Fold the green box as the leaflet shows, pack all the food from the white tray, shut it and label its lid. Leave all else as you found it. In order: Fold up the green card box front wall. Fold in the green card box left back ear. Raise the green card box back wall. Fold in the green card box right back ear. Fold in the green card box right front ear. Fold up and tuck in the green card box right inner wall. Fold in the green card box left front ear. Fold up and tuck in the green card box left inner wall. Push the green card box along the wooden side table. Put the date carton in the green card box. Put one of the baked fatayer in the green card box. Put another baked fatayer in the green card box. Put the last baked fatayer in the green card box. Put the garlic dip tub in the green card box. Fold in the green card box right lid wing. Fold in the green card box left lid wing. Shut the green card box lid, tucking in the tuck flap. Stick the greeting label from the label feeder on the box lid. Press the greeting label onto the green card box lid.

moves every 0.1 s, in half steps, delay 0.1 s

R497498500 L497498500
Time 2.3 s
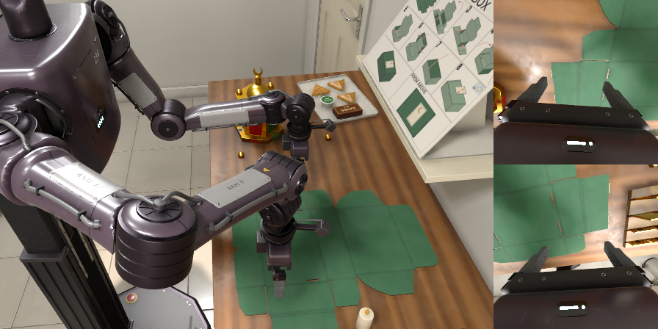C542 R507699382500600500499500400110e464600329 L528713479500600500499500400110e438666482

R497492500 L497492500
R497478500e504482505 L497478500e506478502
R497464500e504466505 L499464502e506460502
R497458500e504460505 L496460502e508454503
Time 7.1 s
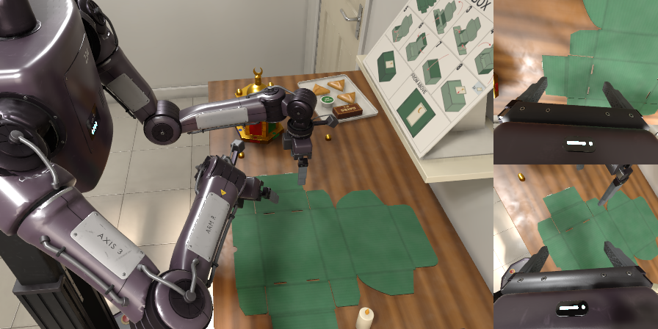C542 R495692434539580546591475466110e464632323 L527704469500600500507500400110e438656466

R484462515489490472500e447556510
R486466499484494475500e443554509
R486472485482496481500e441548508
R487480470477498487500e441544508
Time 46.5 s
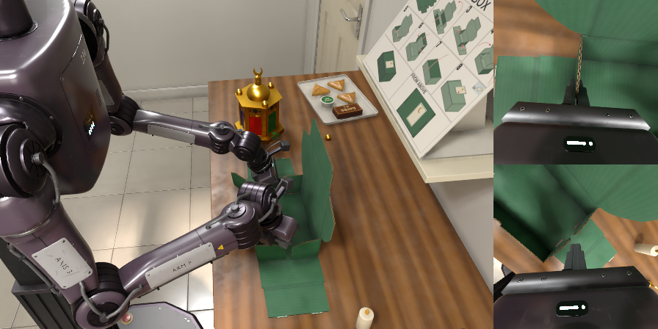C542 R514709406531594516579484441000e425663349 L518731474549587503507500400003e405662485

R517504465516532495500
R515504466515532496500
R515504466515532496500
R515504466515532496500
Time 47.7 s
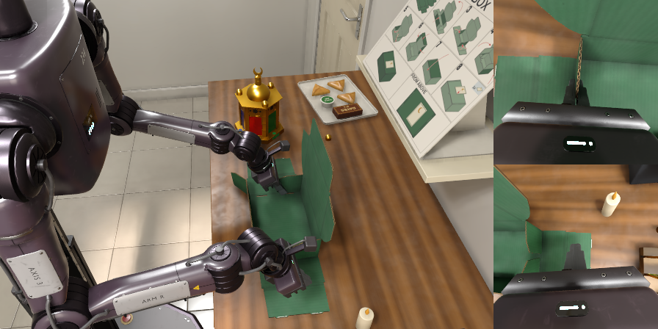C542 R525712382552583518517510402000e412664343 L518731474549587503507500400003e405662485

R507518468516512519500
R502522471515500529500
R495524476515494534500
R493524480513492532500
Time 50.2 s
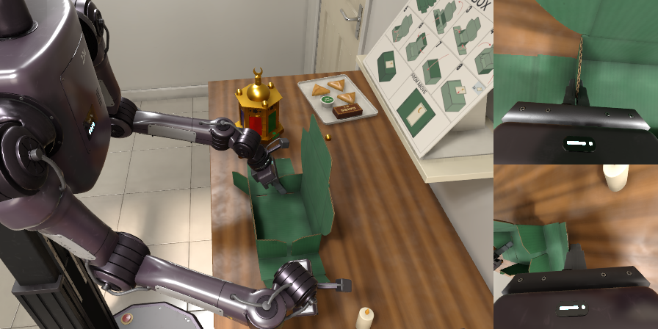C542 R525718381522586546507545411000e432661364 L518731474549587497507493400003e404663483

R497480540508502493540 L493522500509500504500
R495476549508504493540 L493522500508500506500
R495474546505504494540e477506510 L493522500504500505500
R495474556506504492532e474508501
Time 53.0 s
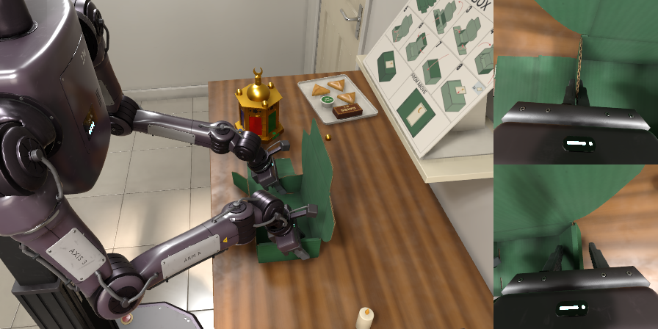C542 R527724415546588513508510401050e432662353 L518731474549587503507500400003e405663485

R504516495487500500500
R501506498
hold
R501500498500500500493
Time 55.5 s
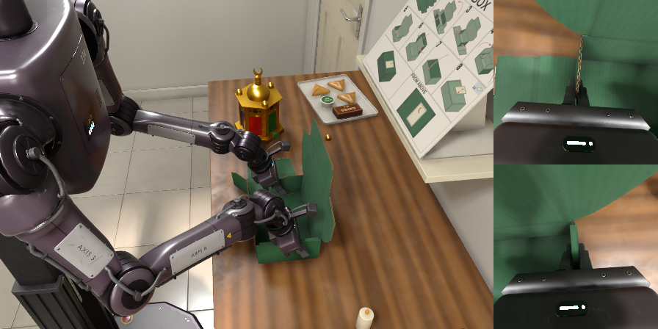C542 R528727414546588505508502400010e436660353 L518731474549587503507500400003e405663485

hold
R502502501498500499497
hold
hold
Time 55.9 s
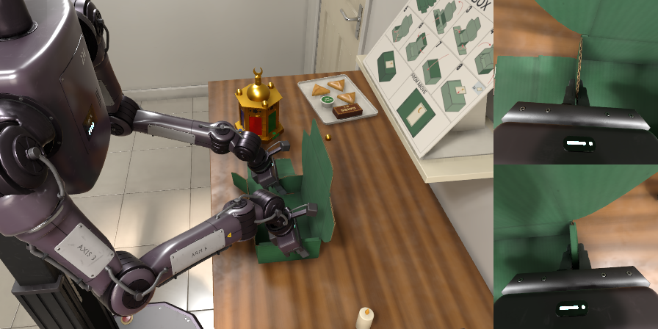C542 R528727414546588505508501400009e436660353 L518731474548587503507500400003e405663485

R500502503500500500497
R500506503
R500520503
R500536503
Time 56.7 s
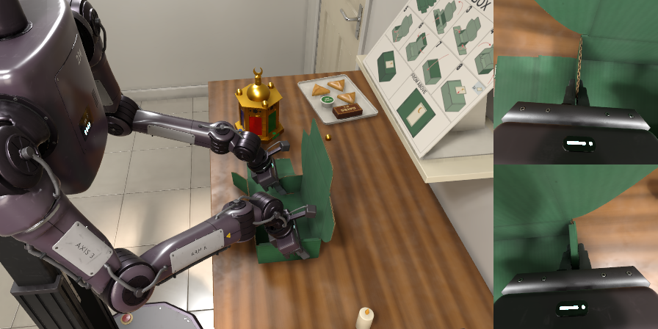C542 R528729414548588504509500400010e437660354 L518731474548587503507500400003e406662484

hold
R497548500
R497534500
R499524502
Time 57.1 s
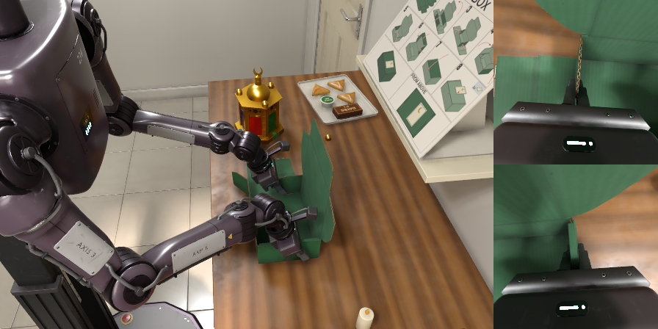C542 R528730414546589504508500400009e437660355 L518731474549587503507500400003e406663484

R499522502
hold
hold
R499508502500500500490 L493508502
R499498502 L494494501
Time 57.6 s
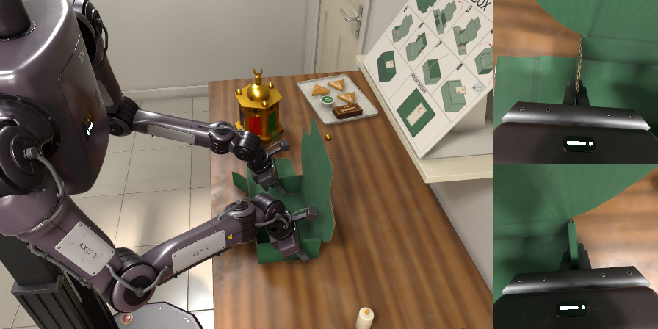C542 R528730414546589504508500400009e437660355 L518731474549587503507500400003e405663485

R500494490 L496492492
R499494474 L498492476
R499496449 L499494449
R502498428 L502496428
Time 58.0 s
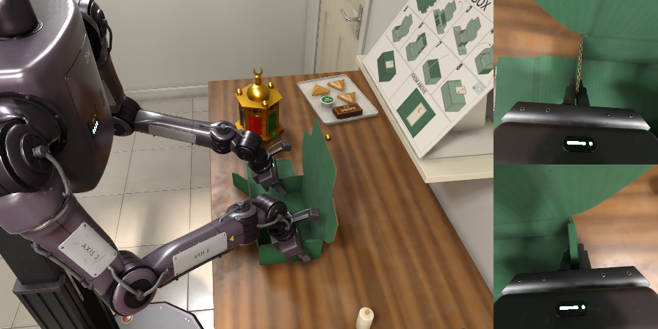C542 R529730412546589504509500400009e435661352 L518731472547588503506499400003e405663484

R506500422 L505496421
R506504432e491498466 L506500429
R505514454e499498479 L503514452
R501522476 L499526474
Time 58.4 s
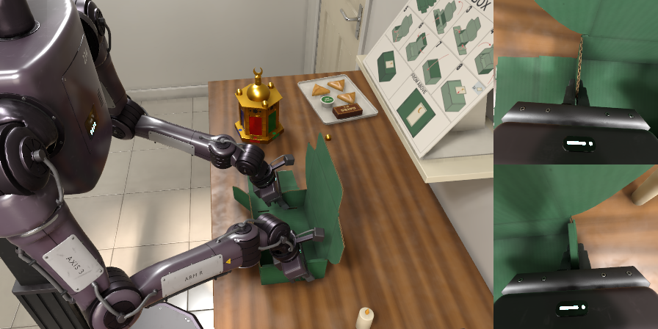C542 R529730396546589505509501400009e431661344 L519730456547588503507500400003e409663481

R496522492500502497500 L496522492
hold
hold
L502500497500500500500
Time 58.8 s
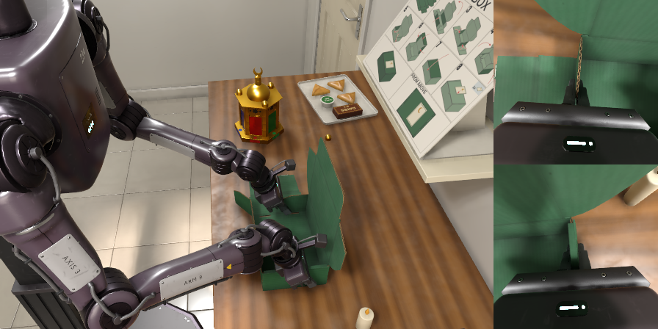C542 R530730394545589504509500400009e431661344 L520731454548588503507500400003e411663480

hold
hold
hold
hold
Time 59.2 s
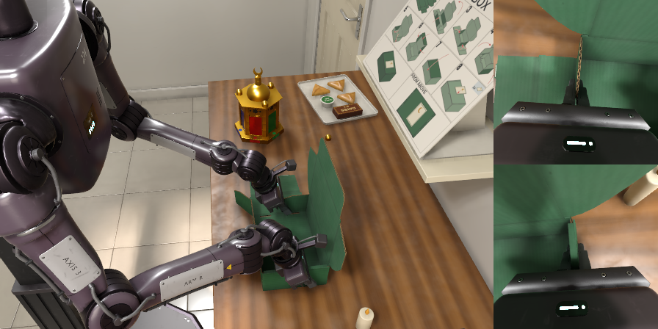C542 R530730394545589504508500400009e431661343 L520731454548588503507500400003e411663480

L500498497500500500500
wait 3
L498500499500500500517
R496522495
hold
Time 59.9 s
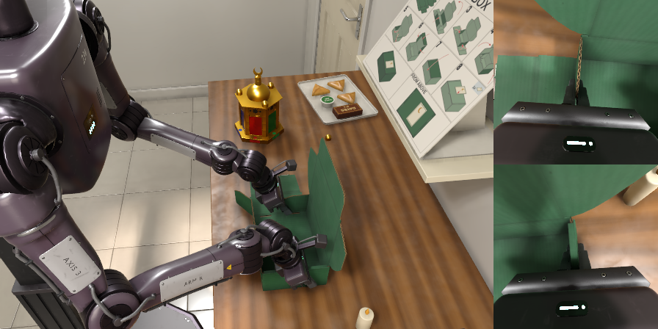C542 R530730394546589504508501400009e431661343 L520731453547588504507500400003e411663480

hold
hold
hold
L501498498499500502530
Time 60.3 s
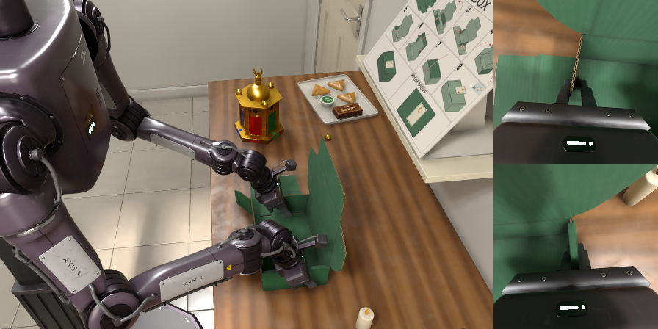C542 R530730394546589504508500400009e431661343 L520731453547588504507500400020e411663480

L498486496499498512500
L495470494499496522500
L498466476498496516500
L506470459
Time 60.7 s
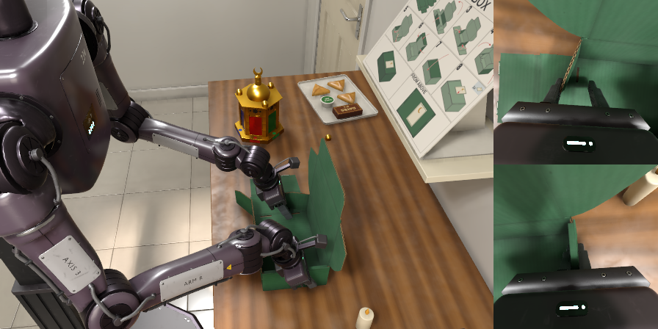C542 R530730394546589504508500400009e431661343 L520728453540592503509500400050e412663477

L509476452
L510484450
L519492452
L528498453
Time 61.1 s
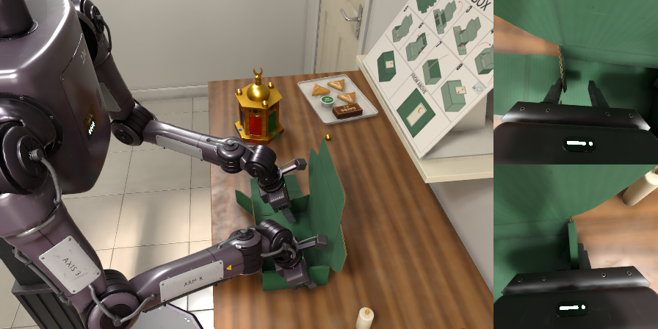C542 R530730394546589504508501400009e431661343 L521723443538593503510500401050e417663474

L536500462
L535502471
L522502484
hold
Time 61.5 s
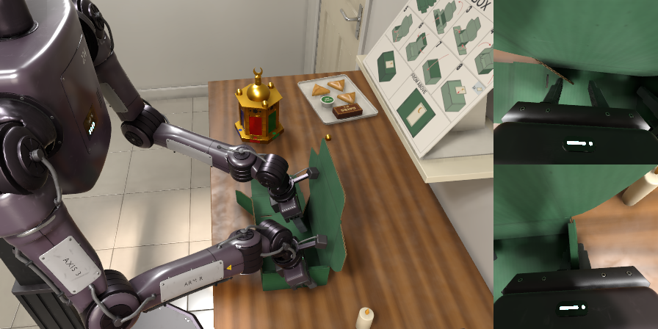C542 R530730394546589504508500400009e431661343 L528723435537593503510500401050e425661469

hold
L499496502
L487472500
L473446499500500500460
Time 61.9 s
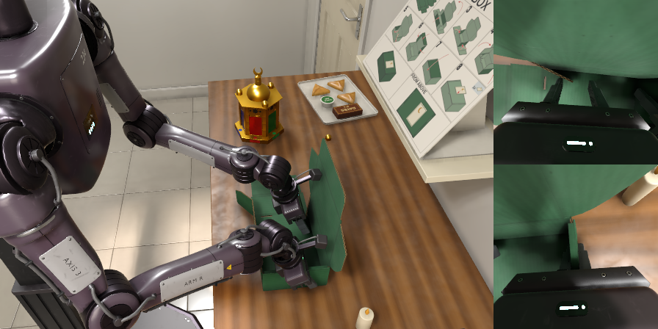C542 R530730393546589504507500400009e431661343 L529722435538593503510499400050e426661469

L454444515500500500460
L438456536502500501460
L423476545
L415490543
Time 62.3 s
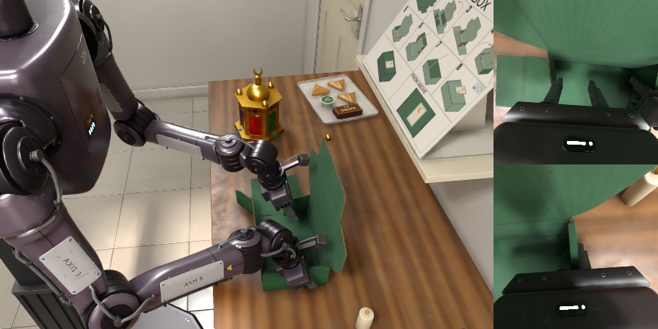C542 R530730393546589504508500400009e431661343 L519711438538593504510500400050e417663474

L410498540500500500463
L411500535
L410502532
L412504534
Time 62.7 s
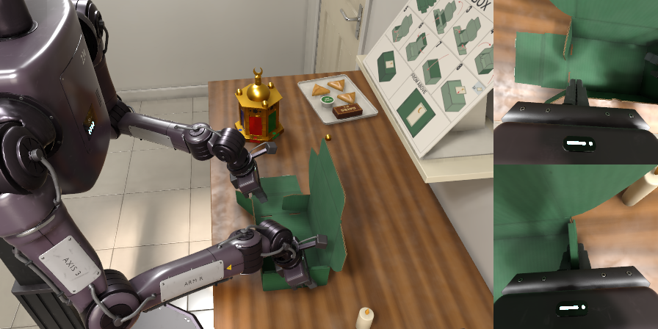C542 R530730393546589504508500400009e431661343 L500710447538592503510500400000e397663484

L420516532
L434530528
L464552515
L492570507
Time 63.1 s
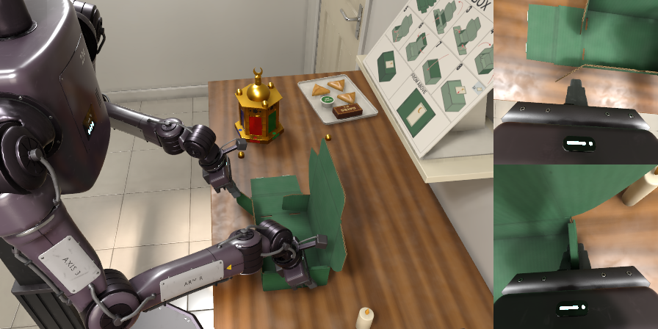C542 R530730393546589504508500400009e431661343 L482713454538592503510500400000e380657491

L517550523
L533516545e502512471
L548502546e518516466
L561500532e540520467
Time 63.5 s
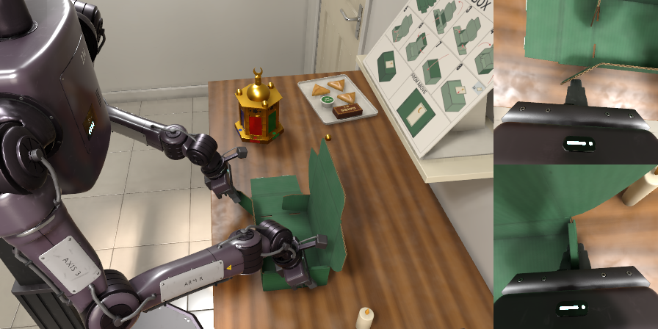C542 R530730393546589504508500400009e431661343 L485723460538593503510500400000e380658488

L570498508e559522475
L570498488e566518482
L561498466e566512490
L550498447
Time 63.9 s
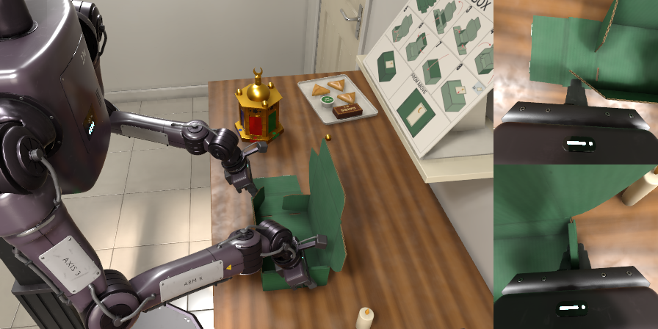C542 R530730393546589504507500400009e431661343 L499723463537593503510500400000e391662482

L533500437
L518500430
L499498432
L486498442
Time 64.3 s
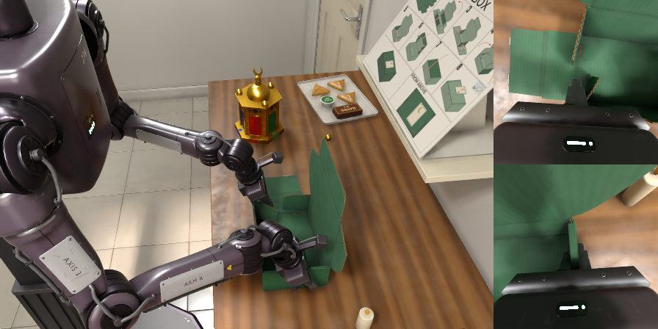C542 R530730393546589504508500400009e431661343 L507723450538593504510500400000e403663481

L485500466
hold
L498500499
hold
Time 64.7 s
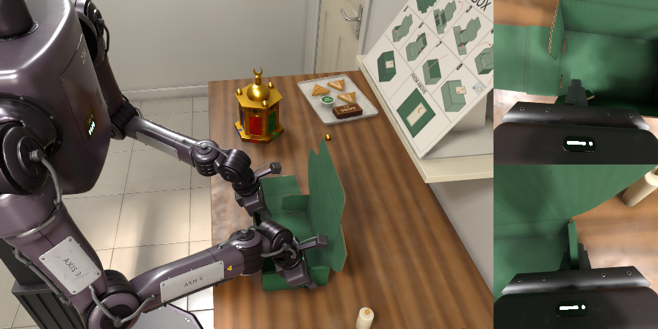C542 R530730393545589504508500400009e431661343 L505723442538593504510500400000e404663482

hold
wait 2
L502502501
hold
hold
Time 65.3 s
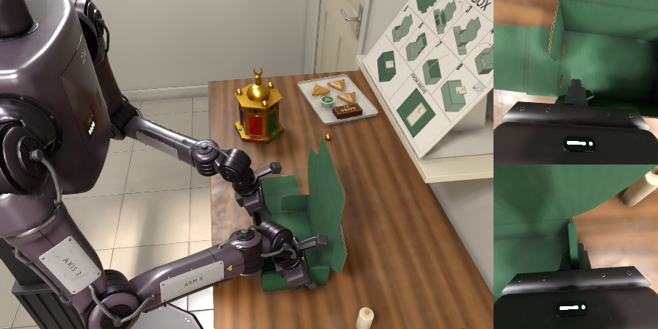C542 R530730393545589504508500400009e431661343 L505723442538593504510500400000e404663481

hold
hold
hold
L503464500
L509430504
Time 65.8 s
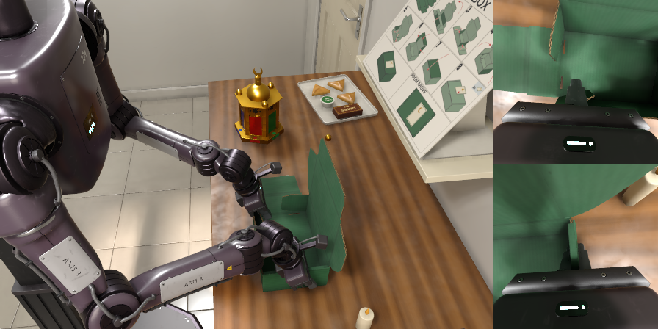C542 R530730393545589504508500400009e431661343 L505722442537593504510500400000e404663481

L527432523498500496500
L545452544496500492500
L552474564494500488500
L549492577494498488500
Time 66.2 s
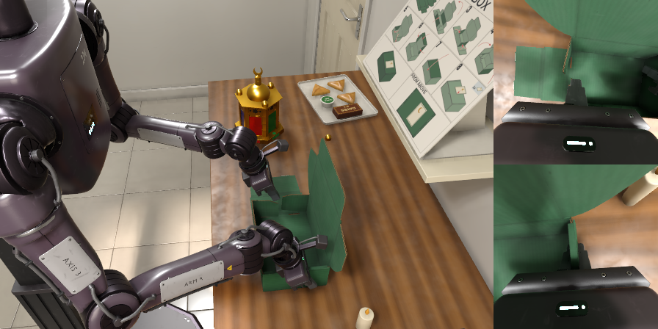C542 R530730393545589504508500400009e431661343 L512709449542591501510497401000e404664479

L528504589494498488500
L510508596494500485500
L501510598494500485500e479502481
L501510598494498488500
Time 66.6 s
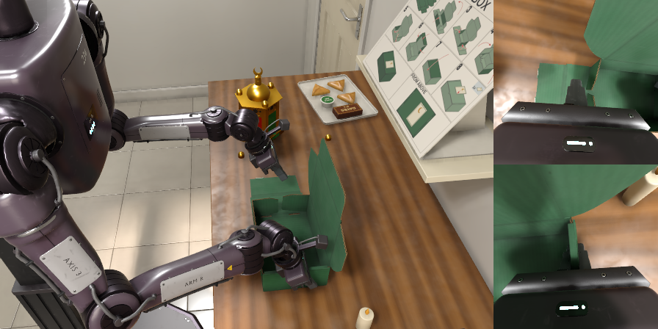C542 R530730393545589504508500400009e431661343 L518710469551586497509491401000e401665472

L500512596490498493500
L499514587488500499500
L494520561486504512500
L492522537483506522500
